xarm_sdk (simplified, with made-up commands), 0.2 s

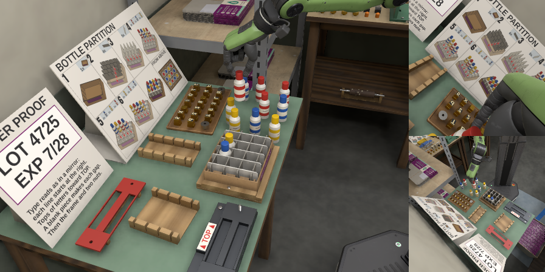R 466 -372 183, -5 -10 -99, 86 -52 1, 5, tips 15 33 124, 16 62 125, 6 44 63, -10 42 56. Base. Camera 808 456 688, -22 -75 -62, -95 31 -5
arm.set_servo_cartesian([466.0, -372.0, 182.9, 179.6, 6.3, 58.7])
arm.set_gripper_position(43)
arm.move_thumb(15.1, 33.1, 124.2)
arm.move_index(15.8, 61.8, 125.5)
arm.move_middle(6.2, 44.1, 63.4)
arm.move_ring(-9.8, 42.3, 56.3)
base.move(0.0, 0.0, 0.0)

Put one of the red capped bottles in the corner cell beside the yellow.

arm.set_servo_cartesian([491.6, -330.2, 187.1, 179.1, 6.1, 67.6])
arm.set_gripper_position(0)
arm.move_thumb(16.0, 44.6, 120.5)
arm.move_index(17.4, 50.6, 121.7)
arm.move_middle(6.1, 44.1, 63.3)
arm.move_ring(-9.8, 41.9, 56.9)
